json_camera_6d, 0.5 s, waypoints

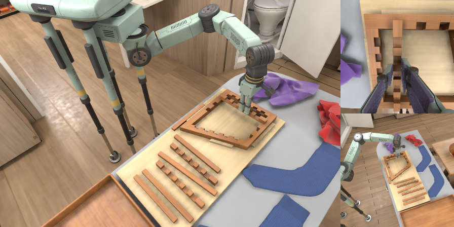R 313 -27 898, 8 67 74, -73 55 -42, 17. Camera 735, -9 -67 -74
{"arm": {"position": [0.313, -0.027, 0.898], "rotation": [0.683, 0.505, -0.527, -0.726, 0.549, -0.415], "gripper": 0.017}}

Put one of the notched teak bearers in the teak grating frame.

{"arm": {"position": [0.313, -0.022, 0.905], "rotation": [0.683, 0.499, -0.534, -0.726, 0.547, -0.417], "gripper": 0.000}}
